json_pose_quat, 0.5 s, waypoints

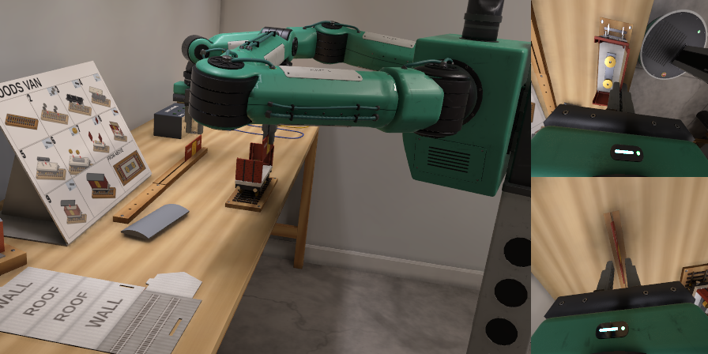R 720 73 86, 0 0 -100, -96 -29 0, 21. L 438 189 138, 0 0 -100, -96 -29 0, 2. Base. Camera -123 1309 463, 42 -85 -32, -88 -47 8
{"right": {"position": [0.720, 0.073, 0.086], "rotation": [0.002, 0.804, -0.595, 0.000], "gripper": 0.021}, "left": {"position": [0.438, 0.189, 0.138], "rotation": [0.002, -0.804, 0.594, 0.002], "gripper": 0.002}, "base": [0.000, 0.000, 0.000]}

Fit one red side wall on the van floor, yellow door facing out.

{"left": {"position": [0.438, 0.189, 0.125], "gripper": 0.000}}
